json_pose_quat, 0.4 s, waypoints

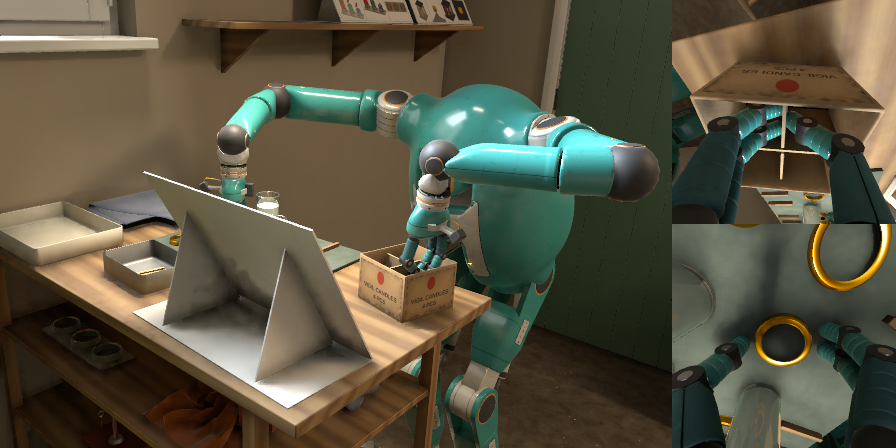R 516 -321 25, -1 -1 -100, -71 -71 1, 68, tips 0 -43 146, 12 42 147, -12 41 147. L 414 179 76, -7 -16 -98, 99 -9 -6, 0, tips 0 8 144, 12 -6 146, -12 -6 146. Base. Camera 1279 912 546, -63 -71 -32, -76 65 4
{"right": {"position": [0.516, -0.321, 0.025], "rotation": [0.005, 0.924, -0.382, -0.001], "gripper": 0.068, "thumb": [0.000, -0.043, 0.146], "index": [0.012, 0.042, 0.147], "middle": [-0.012, 0.041, 0.147]}, "left": {"position": [0.414, 0.179, 0.076], "rotation": [0.037, 0.735, 0.672, -0.082], "gripper": 0.000, "thumb": [0.000, 0.008, 0.144], "index": [0.012, -0.006, 0.146], "middle": [-0.012, -0.006, 0.146]}, "base": [0.000, 0.000, 0.000]}

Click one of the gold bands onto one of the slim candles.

{"right": {"position": [0.516, -0.321, 0.024], "rotation": [0.000, 0.924, -0.382, 0.004], "gripper": 0.053, "thumb": [0.000, -0.035, 0.146], "index": [0.012, 0.034, 0.147], "middle": [-0.012, 0.033, 0.147]}, "left": {"position": [0.414, 0.179, 0.075], "rotation": [0.039, 0.735, 0.672, -0.077], "thumb": [0.000, -0.009, 0.136], "index": [0.012, 0.008, 0.139], "middle": [-0.012, 0.007, 0.139]}}
